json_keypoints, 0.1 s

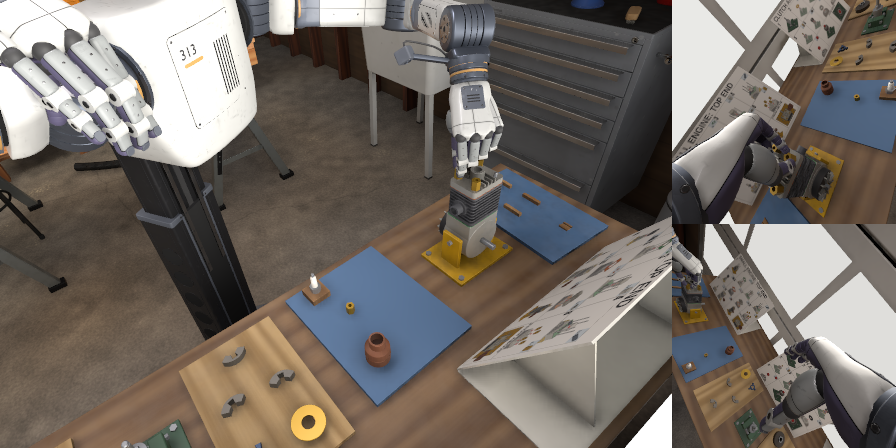R 292 -344 494, 0 0 -100, 100 0 0, 96, tips 15 -12 123, 21 106 124, 4 106 125, -13 107 122, -28 104 102. L 557 61 221, -1 1 -100, -41 91 1, 2, tips 16 -35 124, 16 -59 125, 7 -44 68, -10 -40 59, -21 -40 54. Base. Camera 659 -577 668, -37 65 -67, 91 41 -10
{"right": {"points": [291.6, -344.3, 614.5, 233.9, -344.3, 494.4, 349.9, -344.4, 494.6], "thumb": [15.0, -12.0, 123.1], "index": [21.1, 105.6, 124.2], "middle": [4.0, 106.3, 125.3], "ring": [-12.5, 106.7, 121.6], "little": [-28.1, 104.4, 102.2]}, "left": {"points": [558.0, 60.0, 340.6, 553.0, 70.7, 220.7, 561.9, 50.8, 220.6], "thumb": [15.7, -34.6, 123.7], "index": [15.7, -58.6, 125.4], "middle": [6.6, -44.0, 68.0], "ring": [-9.8, -39.7, 59.4], "little": [-21.1, -39.6, 54.0]}, "base": [0.0, 0.0, 0.000]}

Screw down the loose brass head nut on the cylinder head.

{"right": {"points": [292.1, -344.3, 614.5, 234.3, -344.3, 494.4, 350.3, -344.4, 494.6]}, "left": {"points": [559.0, 59.4, 340.6, 559.0, 70.3, 220.7, 558.6, 50.3, 220.6], "thumb": [16.5, -47.3, 119.5], "index": [18.6, -45.5, 120.7], "middle": [6.6, -44.0, 65.7], "ring": [-9.8, -40.8, 57.2], "little": [-21.1, -40.6, 52.6]}, "base": [0.1, 0.2, 0.001]}
